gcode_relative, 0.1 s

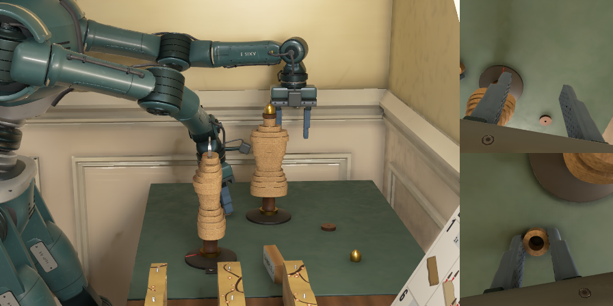R 467 132 19, 23 10 -97, 38 -92 0, 27. L 639 210 181, 0 0 -100, 100 -3 0, 55. Base. Camera 416 -1600 644, 4 96 -27, 100 -4 0

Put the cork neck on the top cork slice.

T1 G91 G1 X0.0 Y-0.2 Z7.7 A0.0 B0.0 C0.5 S24.2
